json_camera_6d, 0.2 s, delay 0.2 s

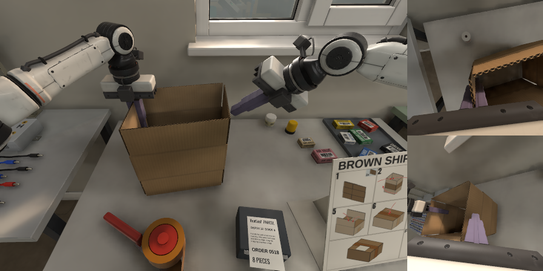R 90 -71 522, -56 26 78, 79 46 42, 0. L -194 -26 593, 0 73 68, 100 0 0, 3. Base. Head 0 43. Camera 575, 0 -73 -68
{"right": {"position": [0.090, -0.071, 0.522], "rotation": [0.250, -0.851, 0.461, 0.787, 0.456, 0.415], "gripper": 0.000}, "left": {"position": [-0.194, -0.026, 0.593], "rotation": [0.000, -0.682, 0.732, 1.000, -0.003, -0.002], "gripper": 0.003}, "base": [0.000, 0.000, 0.000], "head": [-0.001, 0.749]}

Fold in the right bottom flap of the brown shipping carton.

{"right": {"position": [0.047, -0.043, 0.522], "rotation": [0.250, -0.851, 0.462, 0.786, 0.457, 0.417], "gripper": 0.000}, "left": {"position": [-0.194, -0.024, 0.595], "rotation": [-0.003, -0.686, 0.728, 1.000, -0.004, 0.000], "gripper": 0.000}, "base": [0.000, 0.000, 0.000], "head": [-0.002, 0.749]}
